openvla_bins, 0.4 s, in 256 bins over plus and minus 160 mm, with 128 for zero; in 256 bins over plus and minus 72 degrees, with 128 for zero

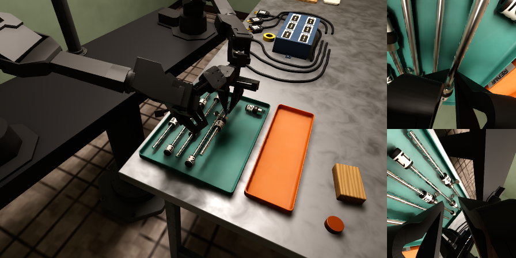R -37 -51 693, -8 5 100, -60 -80 -1, 24. L 104 -58 794, -11 91 40, 89 27 -37, 9. Camera 587, 2 -70 -72

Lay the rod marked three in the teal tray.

128 128 128 128 128 128 91 131 146 146 131 123 130 0
